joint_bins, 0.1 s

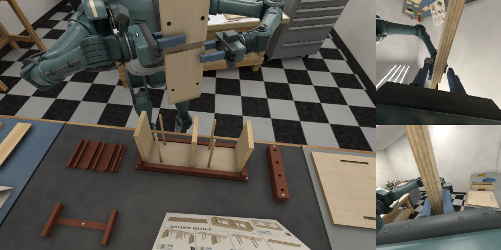R joints 76 43 -55 101 143 -45 -50, 459 -19 544, 0 100 0, 100 0 0, 18. L joints 90 54 -85 104 -5 40 -83, 459 46 480, 0 -100 0, 100 0 0, 45. Torso joints 481. Base. Camera 918 -180 803, -56 23 -80, 37 93 1

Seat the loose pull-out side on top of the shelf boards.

128 128 128 128 128 128 128 1 128 124 127 128 130 125 125 104 128 128 128 128
